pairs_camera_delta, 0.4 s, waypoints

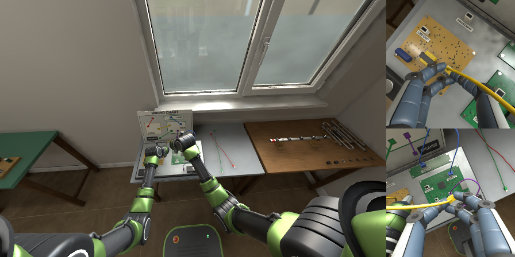R -67 134 832, 16 35 92, 96 15 -23, 0, tips 0 -10 145, 12 13 147, -12 -5 141. L -241 202 959, -32 41 85, 78 -40 48, 0, tips 0 6 142, 12 -16 148, -12 4 141. Base. Camera 1668, 0 -67 -74

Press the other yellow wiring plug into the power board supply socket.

R: position x=+0 y=+0 z=+0 thumb thumb_x=+0 thumb_y=+22 thumb_z=-11 index index_x=+0 index_y=-34 index_z=-21 middle middle_x=+0 middle_y=-9 middle_z=-6 | L: position x=+1 y=+5 z=+1 thumb thumb_x=+0 thumb_y=-24 thumb_z=-15 index index_x=+0 index_y=+31 index_z=-16 middle middle_x=+0 middle_y=+11 middle_z=-7 | base forward=+0 left=+0 turn_left=+0.0
